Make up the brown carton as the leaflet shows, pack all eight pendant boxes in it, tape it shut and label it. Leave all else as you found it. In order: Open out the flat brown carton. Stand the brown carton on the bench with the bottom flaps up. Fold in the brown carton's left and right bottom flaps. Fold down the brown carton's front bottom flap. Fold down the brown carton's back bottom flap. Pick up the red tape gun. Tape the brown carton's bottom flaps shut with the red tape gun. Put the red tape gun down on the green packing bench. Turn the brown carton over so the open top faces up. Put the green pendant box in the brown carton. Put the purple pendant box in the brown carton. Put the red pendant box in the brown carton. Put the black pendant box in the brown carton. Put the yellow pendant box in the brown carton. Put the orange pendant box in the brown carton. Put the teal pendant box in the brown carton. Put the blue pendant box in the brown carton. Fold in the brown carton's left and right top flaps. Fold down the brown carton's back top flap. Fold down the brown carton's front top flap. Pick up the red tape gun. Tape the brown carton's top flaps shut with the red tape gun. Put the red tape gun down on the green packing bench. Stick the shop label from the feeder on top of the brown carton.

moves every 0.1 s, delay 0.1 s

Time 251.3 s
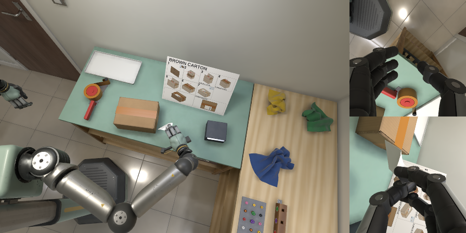C570 R493750325462548579476413542000t500504643i523490639m500514649r477487638e453695227 L290756368501600499463501593030t500525645i523477647m500477647r477477646e226659336

hold
hold
B499497496
B496488483
B493477465
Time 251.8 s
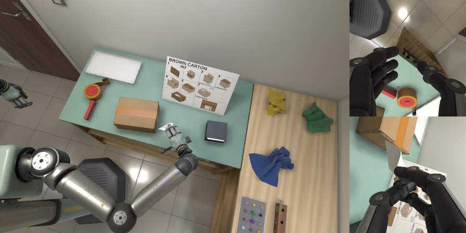C570 R494750325462548579476413542000t500504643i523490639m500514649r477487638e454695226 L290756368501600499464502593030t500525645i523477647m500477647r477477646e227659336

B490469454
L505498498 B489466451
B491472460
B495485478
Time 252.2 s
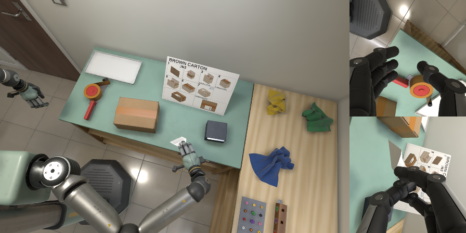C570 R514750299473548583482413545000t500504643i523490639m500514649r477487638e461695207 L318756368501600499476501597030t500525645i523477647m500477647r477477646e250659344

B498492488
B499487480
B497475463
B495466452
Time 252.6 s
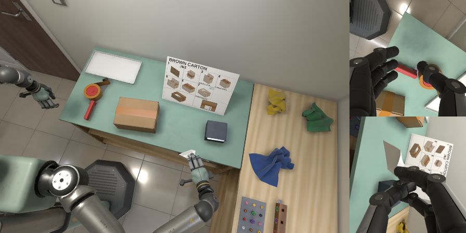C570 R521749286478549585484413546000t500504643i523490639m500514649r477487638e464695196 L329756367502600499482502598030t500525645i523477647m500477647r477477646e263660348

B495464452
B497472463
B498486481
B500492487
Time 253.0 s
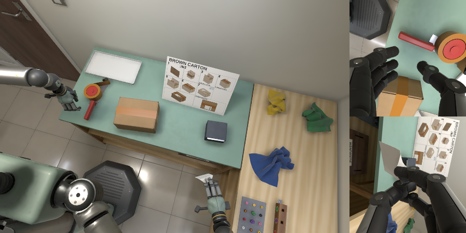C570 R543752256489548587492412547000t500504643i523490639m500514649r477487638e471695177 L364756362500600499496501600030t500525645i523477647m500477647r477477646e292659353

B501485477
B501472459
B501465451
B501464453
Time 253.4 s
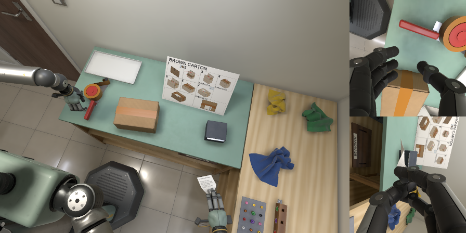C570 R544748243497549587493413549000t500504643i523490639m500514649r477487638e472695166 L374757362502600498503502600030t500525645i523477647m500477647r477477646e306660356

B501474467
B501489487
hold
hold
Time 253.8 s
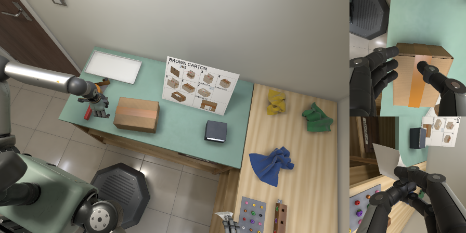C570 R560752217505548588500412548000t500504643i523490639m500514649r477487638e474695152 L403756353499600499513501599030t500525645i523477647m500477647r477477646e329659358

hold
hold
hold
hold
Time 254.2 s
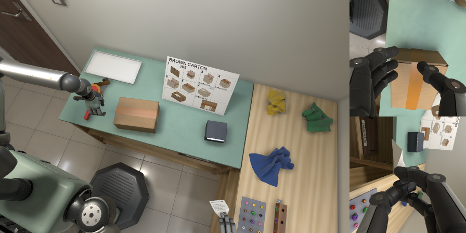C570 R556750221505549587499413549000t500504643i523490639m500514649r477487638e475695153 L398756356501600498512502599030t500525645i523477647m500477647r477477646e328659358

hold
hold
hold
R486498513500494500500
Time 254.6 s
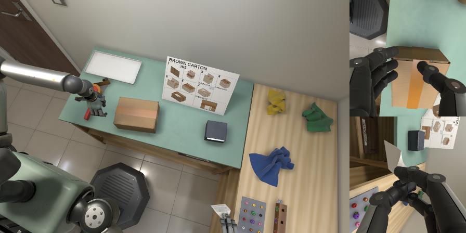C570 R557750220505548587499413548000t500504643i523490639m500514649r477487638e475695153 L399756355501600498513501599030t500525645i523477647m500477647r477477646e328659358

R473496527501488501500
R464495537501483502500
R458494545501480502500
R456495549502479502500
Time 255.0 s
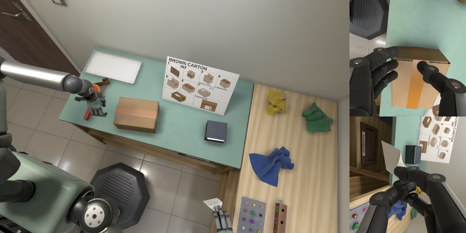C570 R547749230490548587493412547000t500504643i523490639m500514649r477487638e476693153 L399756355500600499513501599030t500525645i523477647m500477647r477477646e328659358

R458496548503480502500
R458497549503480502500
R459498548504481502500
R458499548504482502500
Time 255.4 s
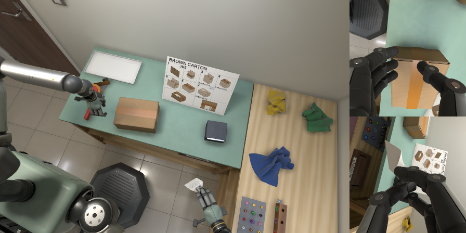C570 R528748252462544581482410540000t500504643i523490639m500514649r477487638e484692159 L399756356500600498513501599030t500525645i523477647m500477647r477477646e328659358

R457499549504483502500e525512521
R457499549505484502500
R457500550505484502500
R457501550505485502500
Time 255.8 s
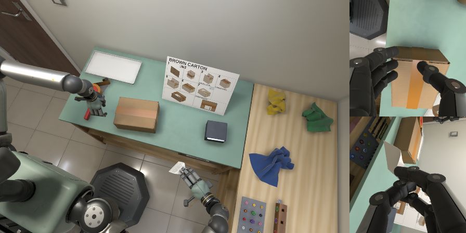C570 R509748273441538571476407529000t500504643i523490639m500514649r477487638e494696167 L399756355500600498513501599030t500525645i523477647m500477647r477477646e328659358

R457502549505486502500
R457503549505487502500
R457503549506488502500
R458504547506489502500
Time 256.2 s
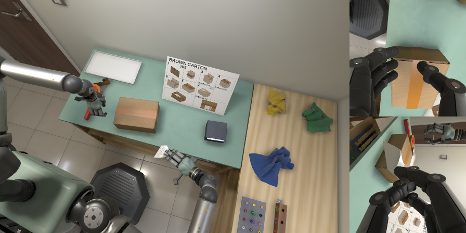C570 R490749295425531558474405516000t500504643i523490639m500514649r477487638e507698184 L399756355500600499513501599030t500525645i523477647m500477647r477477646e328659358

R456505548505490502500
R456506549505490502500
R457506549505491502500
R456507549505492502500e511504569
